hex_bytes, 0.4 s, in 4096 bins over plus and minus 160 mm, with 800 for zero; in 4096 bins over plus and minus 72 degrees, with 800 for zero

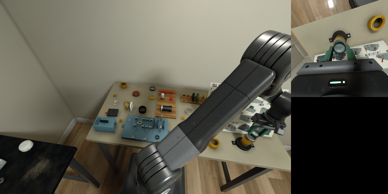R 577 617 356, 1 100 -1, -95 1 32, 40. Base. Camera 751, 0 70 71, 100 0 0

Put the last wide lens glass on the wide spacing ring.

7FB7FD907800800800FCC800800800
